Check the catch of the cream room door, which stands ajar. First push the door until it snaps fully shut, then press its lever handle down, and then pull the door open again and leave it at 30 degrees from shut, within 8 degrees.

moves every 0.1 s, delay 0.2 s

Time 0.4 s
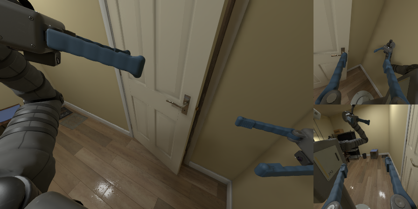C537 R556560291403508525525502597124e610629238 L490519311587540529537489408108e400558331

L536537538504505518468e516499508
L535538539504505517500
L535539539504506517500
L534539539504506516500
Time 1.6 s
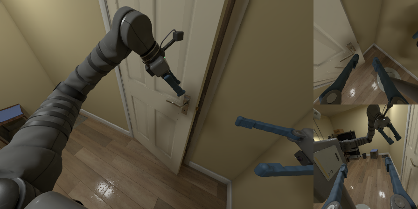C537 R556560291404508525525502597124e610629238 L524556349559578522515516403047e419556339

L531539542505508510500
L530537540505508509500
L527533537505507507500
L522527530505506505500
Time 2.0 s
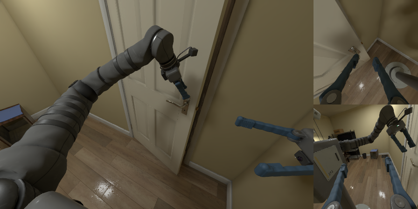C537 R556560291404508525525502597124e610629238 L535569363550584522504523403047e430556342

L516520522504504504500
L510512514
hold
L502502503
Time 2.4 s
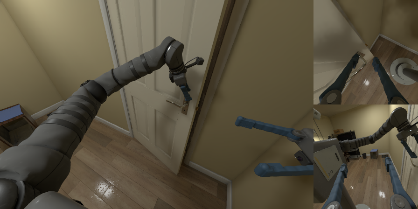C537 R556560291404508525525502597124e610629238 L544580375544587522493528404047e439557343

L500501500500500500500
hold
L500500500
L502500502
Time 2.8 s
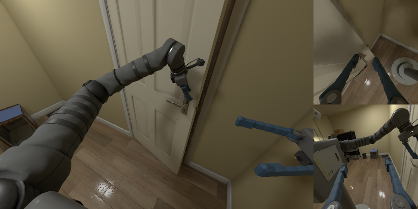C537 R556560291403508525525502597124e610629238 L544581376544587523493528404047e441557343

L505500506501501500500
L510500510502502500500
L514501514503502500500
L518501519504503500500e519502500
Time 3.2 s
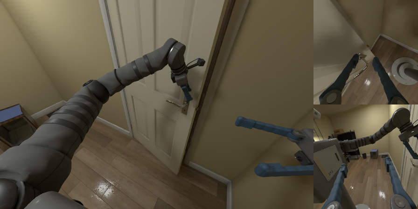C537 R556560291403508525525502597124e610629238 L545581377544587523492529405047e441557343

L521502524505503499500
L524502527505503499500
L524502527505503499500
L522501529505503499500
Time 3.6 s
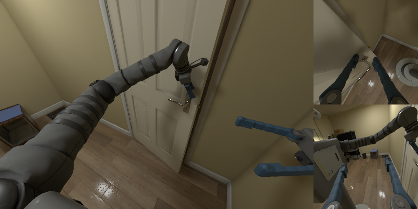C537 R556560291404508525525502597124e610629238 L551582382545586524490532406047e447557343

L522501530505503499500
L521501530506503499500
L521501530507502499500
L520502531509502499500
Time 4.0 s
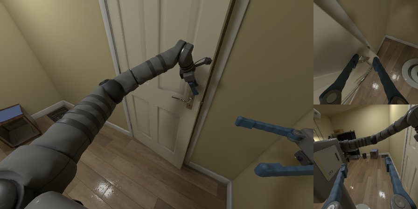C537 R556560291404508525525502597124e610629238 L560582394547584527486538408047e456556342

L520502532510501498500
L520502532511500498500
L519502532511500498500
L519502532510500498500
